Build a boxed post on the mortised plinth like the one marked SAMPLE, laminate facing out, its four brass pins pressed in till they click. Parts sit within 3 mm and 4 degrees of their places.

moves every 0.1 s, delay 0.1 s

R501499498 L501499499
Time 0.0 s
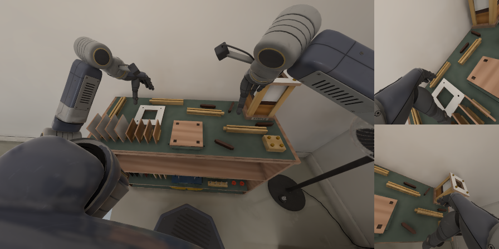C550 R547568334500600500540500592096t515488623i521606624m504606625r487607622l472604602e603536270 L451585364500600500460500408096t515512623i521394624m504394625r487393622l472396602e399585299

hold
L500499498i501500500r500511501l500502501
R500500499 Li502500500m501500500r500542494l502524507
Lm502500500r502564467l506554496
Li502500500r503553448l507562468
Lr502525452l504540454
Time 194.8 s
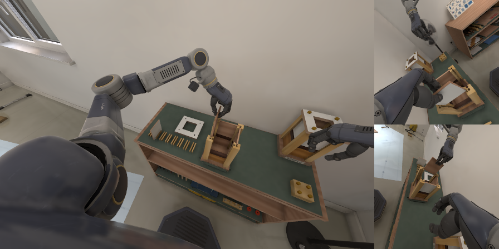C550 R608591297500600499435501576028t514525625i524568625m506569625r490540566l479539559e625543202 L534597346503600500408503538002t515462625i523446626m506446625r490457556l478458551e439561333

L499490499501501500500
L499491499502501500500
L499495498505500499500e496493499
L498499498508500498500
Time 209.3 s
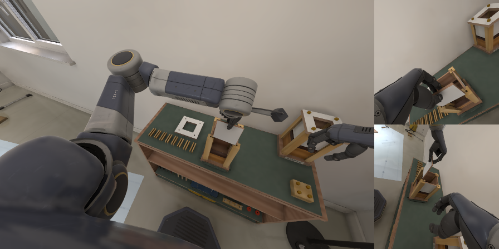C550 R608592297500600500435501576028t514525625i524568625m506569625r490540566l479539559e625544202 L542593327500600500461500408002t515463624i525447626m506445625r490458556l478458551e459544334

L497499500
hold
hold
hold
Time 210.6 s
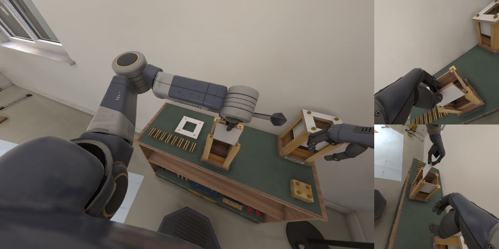C550 R608592297500600499435501576028t514525625i524568625m506569625r490540566l479539559e625544202 L542597327500600502466502406002t515462624i525447626m506445625r490457556l478458551e461545334

hold
hold
hold
L499506500
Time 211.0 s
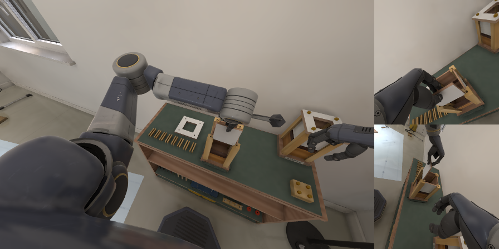C550 R608592297500600499435501576028t514525625i524568625m506569625r490540566l479539559e625544202 L542598327500600502466502406002t515462624i525447626m506445625r490457556l478458551e461546334

L499513500e502504500
L499523500e501507501
L498531500
L498536499
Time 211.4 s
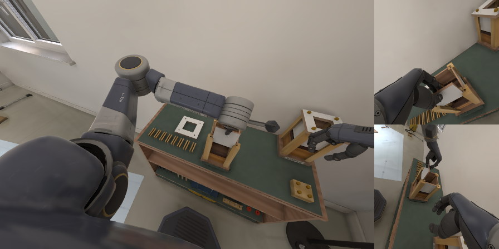C550 R608591297500600500435501576028t514525625i524568625m506569625r490540566l479539559e625543202 L542607327500600502466502406002t515462624i525447626m506445625r490457556l478458551e461549334

L498536499
L499531499e503516501
L499524499e504510500
L498516499
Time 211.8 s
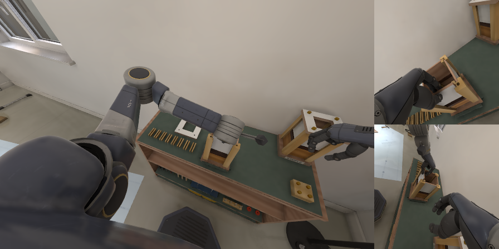C550 R608591297500600499435501576028t514525625i524568625m506569625r490540566l479539559e625543202 L542622327500600502466502406002t515462624i525447626m506445625r490457556l478458551e463557335

L498509500
L498504500
hold
hold
Lt502491497i498505498m500504498
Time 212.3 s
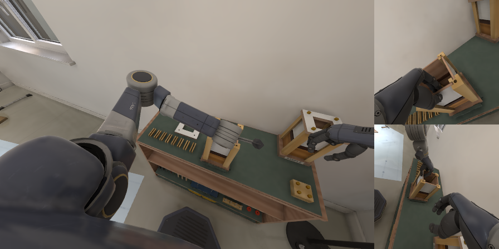C550 R608592297500600500435501576028t514525625i524568625m506569625r490540566l479539559e625544202 L542625327500600502466502406002t515462624i525447626m506445625r490457556l478458551e463558335

L499498500t499500500i500501500m500501500
L499493500t500501500i500498500m500498500
L498486501t500502500i500497500m500497500
L493479509t500503500i500496500m500496500
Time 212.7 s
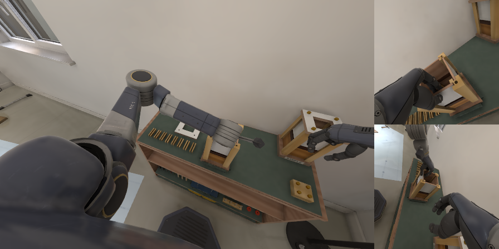C550 R608592297500600499435501576028t514525625i524568625m506569625r490540566l479539559e625544202 L542622328500600502466502406006t515465625i525445626m506443625r490457556l478458551e462557335

L486476520t500507500i500490500m500492500r500501502l500501501
L479479532t500516500i500483500m500485500r500502506l501502505e465486499
L473486540t500522500i500477500m500478500r500501504l500502503e457489497
L468500541500501500500t500519500i499480500m500480500r500502504l501502506e456500495
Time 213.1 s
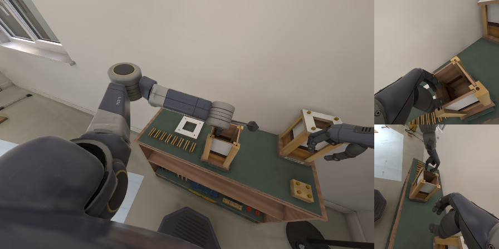C550 R608592297500600500435501576028t514525625i524568625m506569625r490540566l479539559e625543202 L535613339500600502466502406028t515475625i525432626m506433625r490459559l478459554e453553335

L466515538r500501505e460507493
L467526534500501500500l501501504e463513492
L467531530r500500504e466516491
Re501500502 L467533529500501500500l500500501e471516490
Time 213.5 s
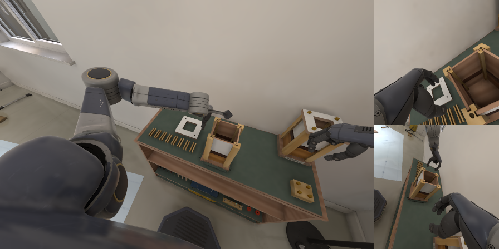C550 R608591297500600500435501576028t514525625i524568625m506569625r490540566l479539559e626544202 L521621355500600501465501406059t515490625i524416626m506416625r490460564l479461558e435555331

L468535528499502500500l500500501e475516490
L470536527e478518490
L472537526e483520491
L476541525e492521494
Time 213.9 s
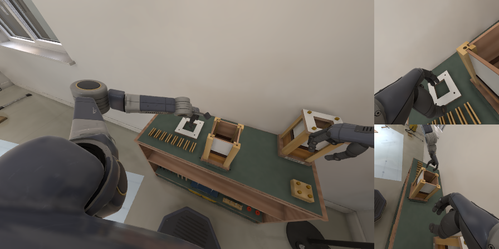C550 R608591297500600500436501576028t514525625i524568625m506569625r490540566l479539559e626544202 L507637367500600500463500407060t515491625i524416626m506416625r490460566l479461560e423562327

L481546522500501500500e498524496
L486547518e503527497
L489547515e507528498
L493542510e509526498
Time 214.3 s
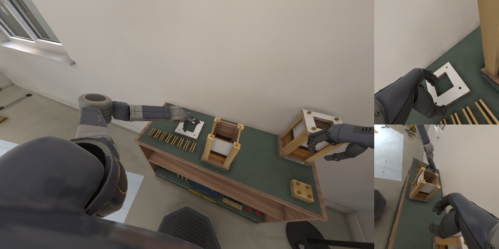C550 R608591297500600499435501576028t514525625i524568625m506569625r490540566l479539559e626544202 L499661378500600500462500408060t515491625i524416626m506416625r490460566l479461560e423576324

L496534506e509522498
L498524503e507516498
L499515500e506511499
L499507499e504505500
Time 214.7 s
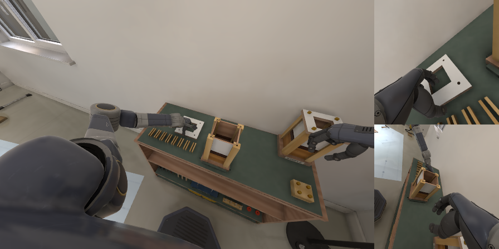C550 R608591297500600499435501576028t514525625i524568625m506569625r490540566l479539559e626544202 L498672380500600500462500408060t515491625i524416626m506416625r490460566l479461560e426583324

hold
hold
hold
L500506500t500496500i500504500m500505500
L500512500
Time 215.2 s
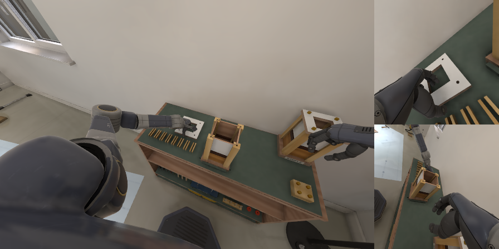C550 R608591297500600499435501576028t514525625i524568625m506569625r490540566l479539559e626544202 L498673380500600500462500407060t515491625i524416626m506416625r490460566l479461560e426583324

L500513499t500496500m500505500
L500511499t500496500i500505500m500505500
L500506499t500496500i500505500m500505500
Lt500496500i500506500m500505500
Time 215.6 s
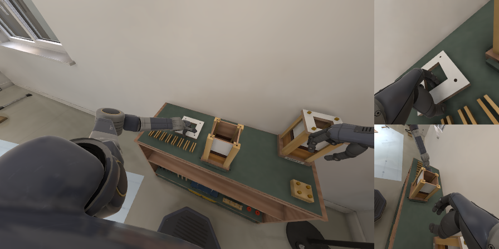C550 R608591297500600499435501576028t514525625i524568625m506569625r490540566l479539559e626544202 L498679380500600500462500407050t515486625i524421626m506422625r490460566l479461560e428587323

Lt500496500i500506500m500505500
Lt500496500i500507500m500505500
Lt500496500i500507500m501500500
Lt500495499i500504499m500502499
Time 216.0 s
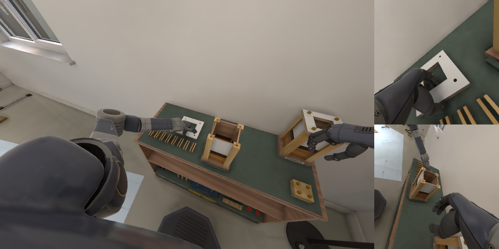C550 R608591297500600499435501576028t514525625i524568625m506569625r490540566l479539559e626544202 L498679380500600500462500407040t515482625i524427626m506427626r490460566l479461560e428588323

Lt501483497i499508498m500507498r500500498l500499498
Lt502473493i498513496m499512496r500500497l501500497
Lt502471492i498515496m499513496
L500498499t503470491i498516495m499514495r500500497l501499497
L500493499r500500497l501500497
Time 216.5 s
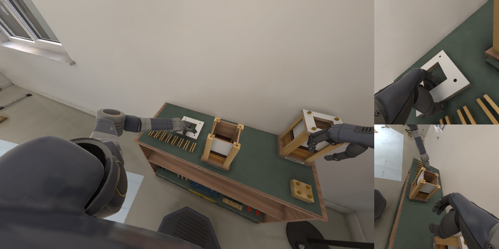C550 R608591297500600499435501576028t514525625i524568625m506569625r490540566l479539559e626544202 L498679380500600500462500407036t515480624i524429626m506429625r490460563l479461557e428588323

L500485499500501499500
L500474500500502499500r500500497l500500498e494480505
L502463499501505500500e494470508
L505453498501509500500r500499497l500500498e493462508
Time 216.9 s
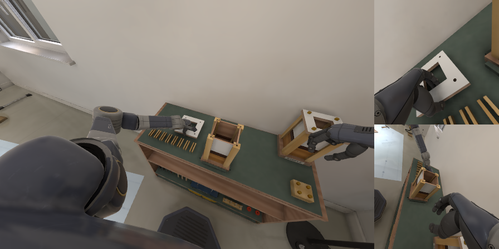C550 R608591297500600499435501576028t514525625i524568625m506569625r490540566l479539559e626544202 L498673380501600500461500408036t515480624i523429625m506429625r491460560l479461554e426583323

L507447497500513499500e495454508
L508444498500514499500t502471492l500499498e497448506
L508443498500514500500r499499499
L509442497500515500500
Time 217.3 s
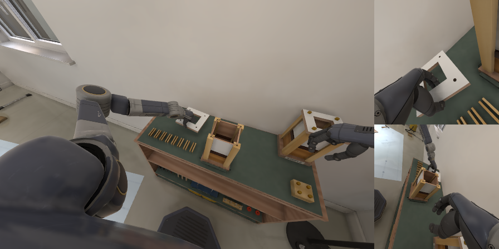C550 R608591297500600499435501576028t514525625i524568625m506569625r490540566l479539559e626544202 L501650379501600500445501416036t515480624i523429625m506429625r491459557l479460552e423563326

L509443497500515499500
L509444497500515499500r500499499l500499499
L510444496500517499500e495489496
L513447490500521499500e497495498
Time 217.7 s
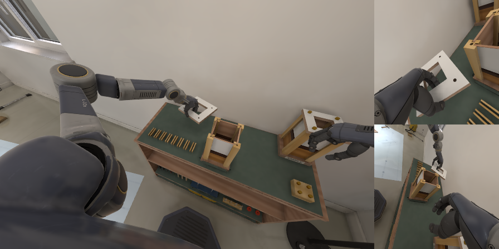C550 R608591297500600499435501576028t514525625i524568625m506569625r490540566l479539559e626543202 L506622378501600500425501433036t515480624i523429625m506429625r490458556l478459551e420547324

L517453484500525499500e501502501
L521467477500528499500e508509506
L524480472501530499500e511514508
L525494468501531499500e515518510
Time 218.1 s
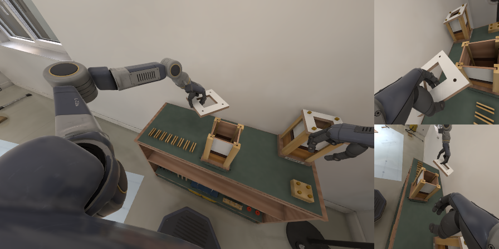C550 R608591297500600499435501576028t514525625i524568625m506569625r490540566l479539559e626544202 L513606372501600500408501462036t515480624i523429625m506429625r490458556l478458551e421548325

L526503465500530499500e519519511
L526508464500530499500e524519512
L525511465500530499500e525520511
L521513469500526499500e524516509
